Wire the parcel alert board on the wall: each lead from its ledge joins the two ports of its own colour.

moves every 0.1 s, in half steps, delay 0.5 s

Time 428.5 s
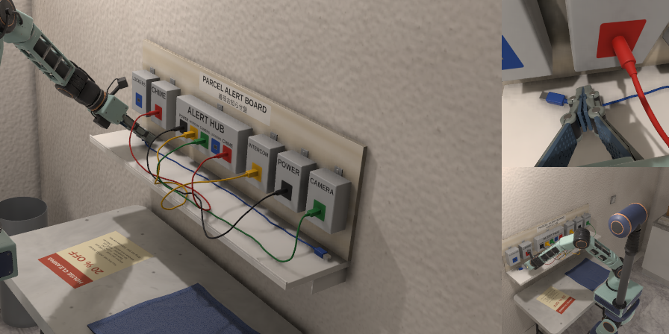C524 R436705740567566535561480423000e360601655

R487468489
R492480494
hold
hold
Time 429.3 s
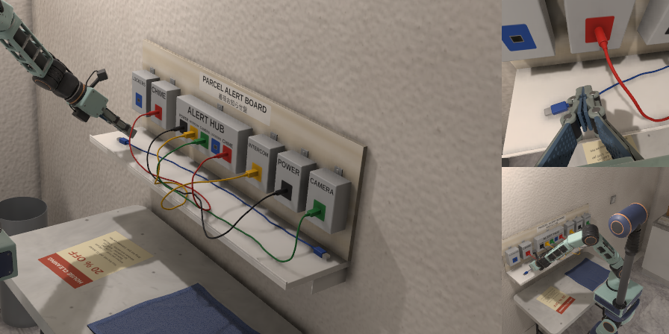C524 R426697733567566535560479423000e356593646

R481494491488470503522
R483494492486468504500
R486496495486466504500
R489496499487466506500
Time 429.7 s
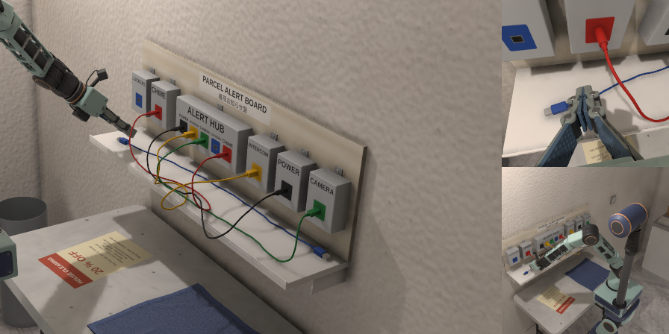C524 R425698732565566537564479426000e357592644

R494496500487466506500
R496496501487466506500
R499496502486466504500
R499494504486466504500
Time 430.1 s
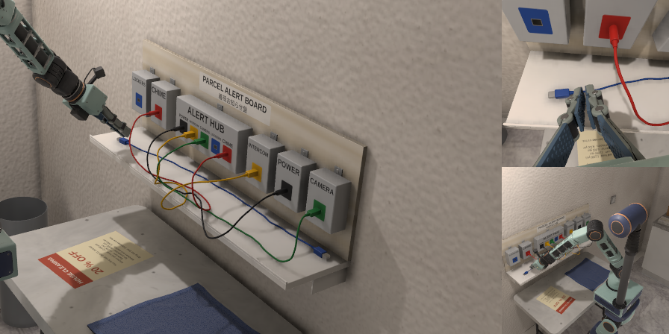C524 R421696730555571544579474444017e361587637

R499494504485464504500
R499494504485464504500
R499496502487464506500
R497498503487464506500
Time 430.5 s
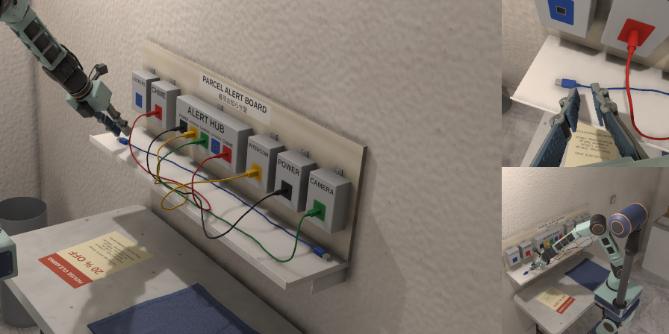C524 R420695731540577549591473468022e373584631

R499496504487464506500
R499496504487464506500
R499494504487464506500
R499494504488466503500e561532496
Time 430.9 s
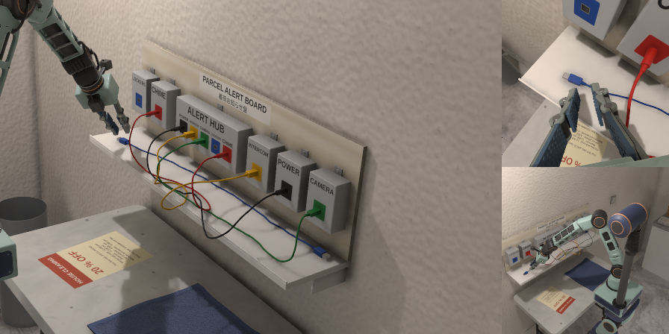C524 R420694731525583549596474495022e388585626

R501496504488466503500
R503496505487466506500
R505494509487466506500
R509494512489466505500
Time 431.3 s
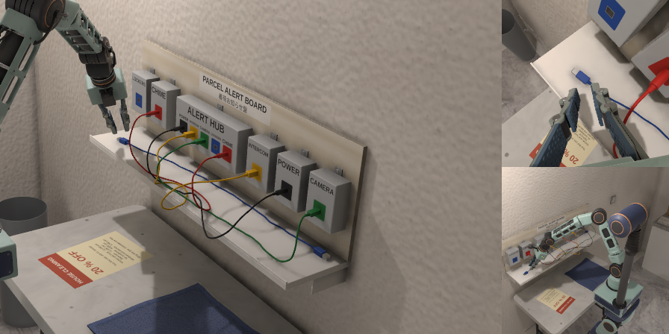C524 R420693732509589545595478523022e402590623

R514494515488466503500
R519496518488466503500
R520500521489470505500
R513512519493478504500
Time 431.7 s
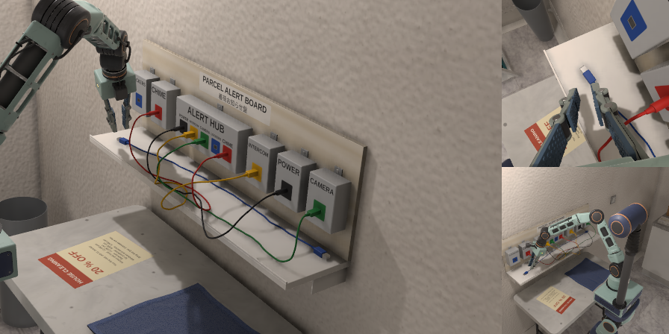C524 R420691733496593537586484548022e413598625

R506522515496488501500
R500516506
R501506502
hold
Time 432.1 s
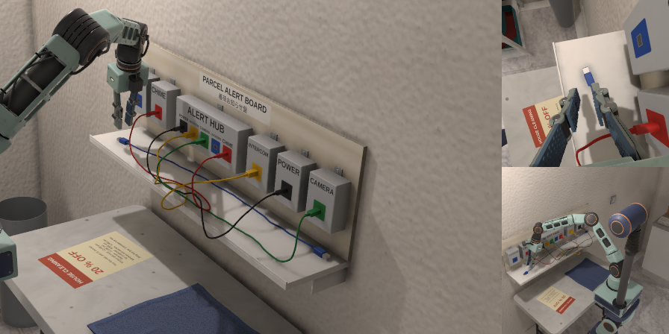C524 R424690737485595526572492569022e420609634

R500500500500500500500
hold
R499502502
R496518507
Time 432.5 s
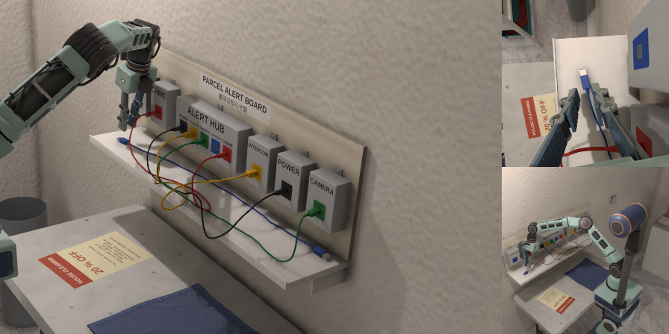C524 R425694739482596522566495575022e421613638

R492536510500502500500
R491544513
R493538512499502498500
R494532508
R493528506500500500500
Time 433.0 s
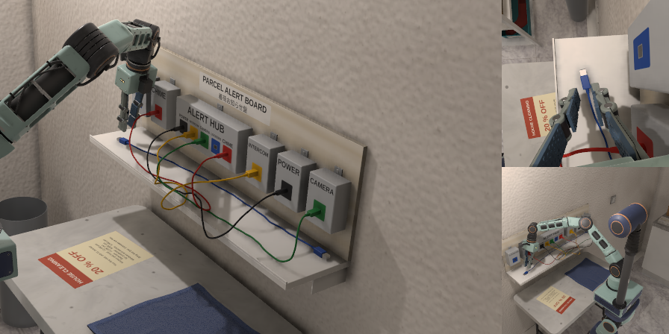C524 R425694740482596522566495575022e421614638

R497518503
hold
hold
R501500502500500500478
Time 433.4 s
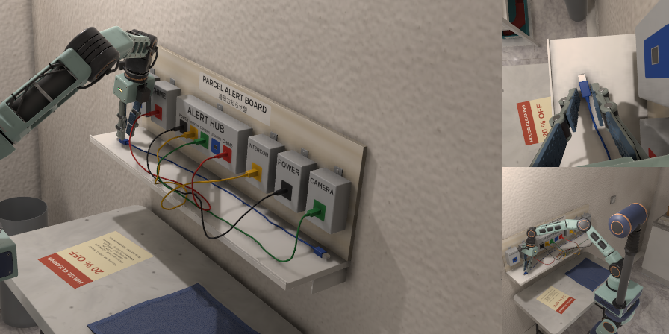C524 R423703742483596522567495574022e421617641

hold
hold
hold
hold
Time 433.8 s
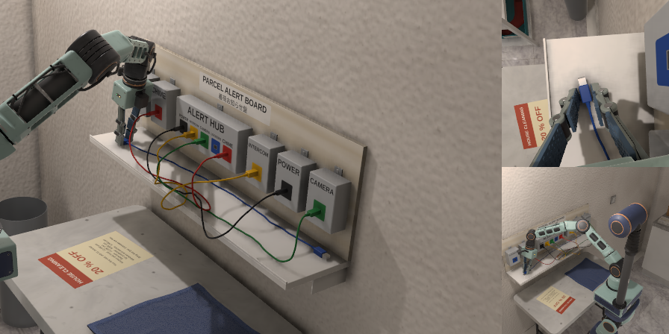C524 R422706743483596522567495574022e421618642

hold
hold
hold
R504476493500502500500
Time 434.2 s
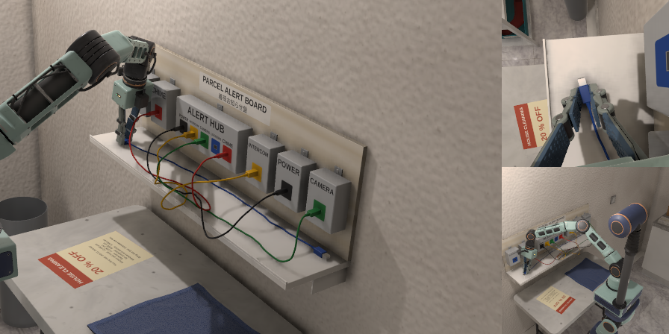C524 R422706743483596522567495574015e421618642

R506456490500506500500
R504456493500516500500
R498472501500528500500
R493484504500534500500
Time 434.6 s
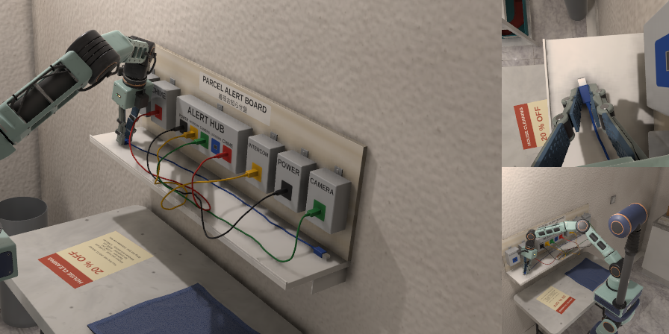C524 R422706743483596522567495574015e421618642

R491486506500538500500
R493488506500538500500
R494488508500536500500
R493488506501536502500
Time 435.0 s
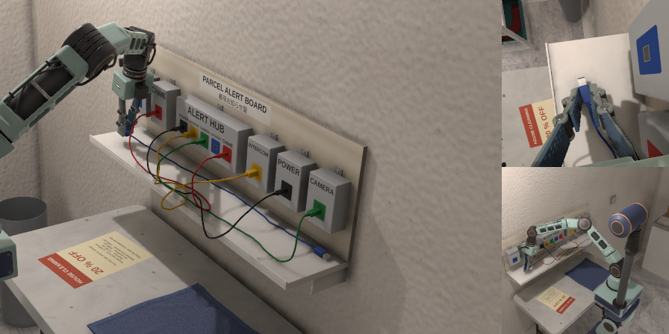C524 R423698742485596524575495566015e419613639

R493488506498538501500
R493488506498538501500
R494486508500538500500
R493488506500538500500
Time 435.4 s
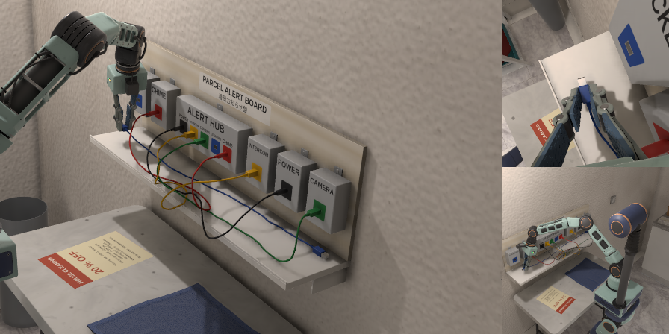C524 R421695743493596527591495542015e413607639

R493488506500536500500
R493488506500538500500
R493488506500538500500
R493488506500538500500
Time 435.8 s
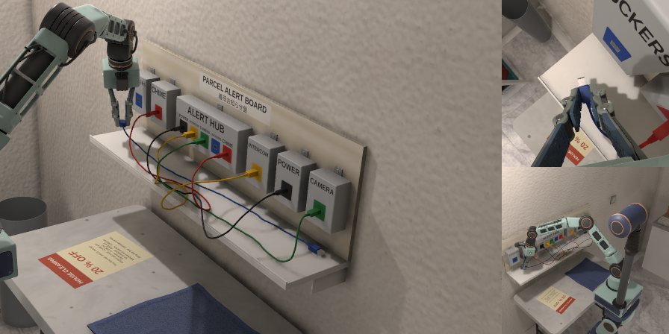C524 R420692745500596528599496514015e407603640

R493488506500538500500
R493486506500536500500
R493488504500536500500
R493488506500538500500e483504515
